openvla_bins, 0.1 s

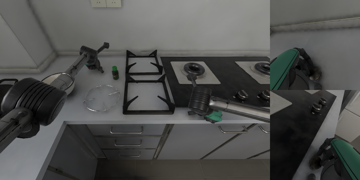R 293 107 517, -1 50 87, 100 -5 3, 30, tips 16 16 107, 16 78 108, 6 43 74, -10 40 66, -22 39 60. L -232 -134 756, 20 55 81, 63 56 -54, 29, tips 17 -17 107, 16 -78 108, 6 -44 74, -10 -40 66, -21 -39 60. Base. Head 0 35. Camera 433, 0 -70 -71

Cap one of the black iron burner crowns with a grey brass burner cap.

128 127 127 128 128 128 68 128 130 128 128 126 128 128 128 128 128 128 128 128 128 128 129 127 127 128 128 128 67 128 126 128 129 130 128 128 128 128 128 128 128 128 128 128 128 128 128 128 128
